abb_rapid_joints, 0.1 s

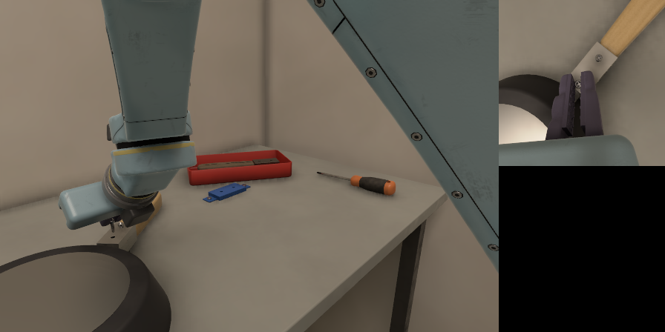R joints -54 35 -55 121 -51 -22 -96, 605 99 72, 72 1 -70, 1 -100 0, 8. Torso joints 430. Camera 140 272 293, 68 -67 -31, -70 -71 -1
MoveAbsJ [-54.3,34.6,-54.6,120.8,-51.3,-22.3,-95.5], vmax, fine, tool0;
g_MoveTo 7.6;
Set_torso [430.3];

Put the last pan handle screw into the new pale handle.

MoveAbsJ [-53.2,36.5,-54.3,120.1,-49.8,-23.9,-95.6], vmax, fine, tool0;
g_MoveTo 0.0;
